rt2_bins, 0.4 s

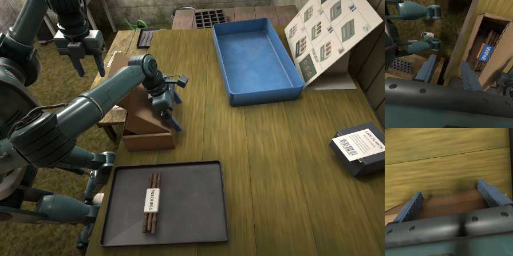R 586 -63 931, 32 -5 -94, -16 -99 0, 110. L 360 21 1090, -10 2 -99, 98 -16 -10, 50. Base. Camera 583 -596 1515, 5 62 -78, 98 -18 -8

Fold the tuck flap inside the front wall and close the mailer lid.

0 128 128 128 128 128 128 0 141 126 128 128 131 128 139 128 128 128
